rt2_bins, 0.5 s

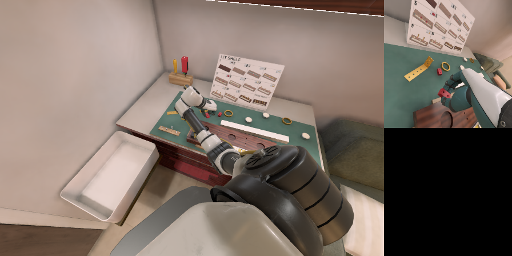R 446 -476 105, -1 -5 -100, -22 -97 5, 14, tips 15 32 125, 23 61 125, 6 59 126, -10 42 56, -22 41 51. Base. Head -38 52. Camera 54 -51 711, 48 -38 -79, -61 -79 0

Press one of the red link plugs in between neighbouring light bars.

0 48 160 129 128 128 219 255 127 128 128 128 128 128 128 128 128 128 129 128 127 129 127 128 128 128 128 128
